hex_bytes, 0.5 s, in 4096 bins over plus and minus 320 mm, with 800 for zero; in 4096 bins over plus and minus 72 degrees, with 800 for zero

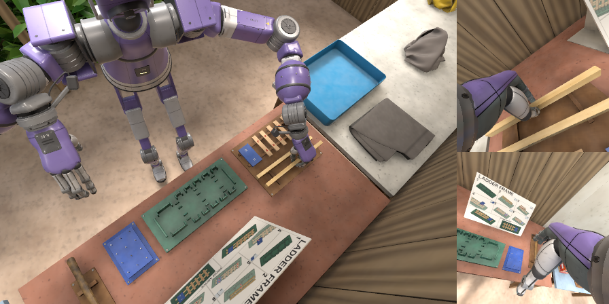R -291 588 222, 0 100 0, 42 0 -91, 96, tips 15 -12 123, 21 106 124, 4 106 125, -13 107 122. L 326 900 388, 0 100 0, -65 0 76, 1, tips 15 -35 124, 16 -58 126, 7 -44 65, -10 -41 57. Base. Camera 1770, 7 90 42, 100 -8 0

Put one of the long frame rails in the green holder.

800800800800800800000800800800800800800800800800800800800A679107B0800800800FFF8008008008008008008007F97F78007F87F7800800800
